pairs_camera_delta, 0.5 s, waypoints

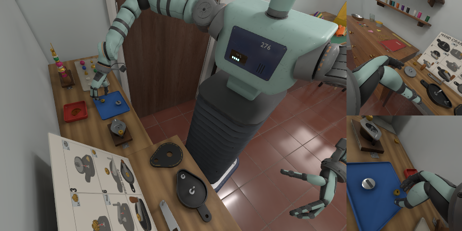R -327 -90 789, -7 64 76, -55 61 -57, 28, tips 12 18 105, 20 59 105, 5 60 105. L 306 200 450, -92 16 37, 6 -86 50, 81, tips 13 10 103, 18 -89 104, 3 -89 105. Base. Camera 601, 8 -65 -76

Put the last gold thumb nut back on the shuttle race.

R: position x=-1 y=+16 z=+7 rotation rx=-0.1 ry=-0.4 rz=-0.2 grip=-11 thumb thumb_x=+0 thumb_y=+6 thumb_z=+0 index index_x=+0 index_y=-4 index_z=+0 middle middle_x=+0 middle_y=-6 middle_z=+0 | L: position x=+0 y=+0 z=+0 | base forward=+0 left=+0 turn_left=+0.0
